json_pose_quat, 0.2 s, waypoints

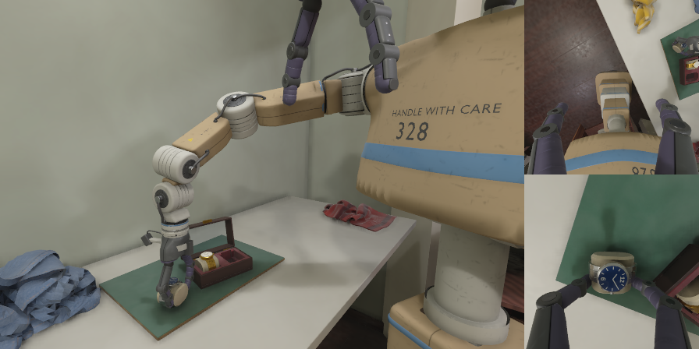R 460 -363 41, 1 -1 -100, -67 -74 0, 51, tips 0 -34 146, 0 34 146. L 346 16 466, 0 0 -100, 0 -100 0, 126, tips 0 75 146, 0 -74 147. Base. Camera 532 256 428, -42 -89 -18, -90 43 0
{"right": {"position": [0.460, -0.363, 0.041], "rotation": [0.002, 0.932, -0.361, 0.007], "gripper": 0.051, "thumb": [0.000, -0.034, 0.146], "index": [0.000, 0.034, 0.146]}, "left": {"position": [0.346, 0.016, 0.466], "rotation": [0.001, -1.000, 0.000, 0.001], "gripper": 0.126, "thumb": [0.000, 0.075, 0.146], "index": [0.000, -0.074, 0.147]}, "base": [0.000, 0.000, 0.000]}

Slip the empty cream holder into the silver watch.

{"right": {"position": [0.459, -0.363, 0.040], "gripper": 0.036, "thumb": [0.000, -0.016, 0.142], "index": [0.000, 0.008, 0.139]}, "left": {"rotation": [0.000, -1.000, 0.000, 0.000]}}
